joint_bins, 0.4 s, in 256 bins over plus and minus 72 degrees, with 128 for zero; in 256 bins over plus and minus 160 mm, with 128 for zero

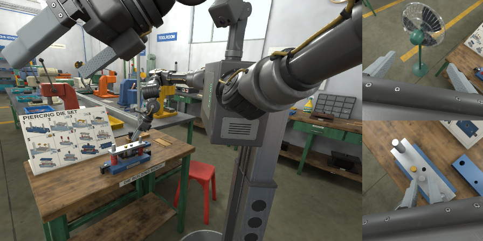R joints 89 34 -107 129 -67 -42 -18, 485 -171 150, 48 17 -86, 32 -95 -1, 21. L joints 28 116 14 140 -66 4 -39, 409 450 530, 80 4 -60, -6 -99 -15, 110. Torso joints 796. Base. Camera 237 702 536, -1 -96 -29, -100 -1 6

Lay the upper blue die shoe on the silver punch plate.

135 145 133 119 129 163 91 50 128 128 128 128 128 128 128 255 128 128 128 128
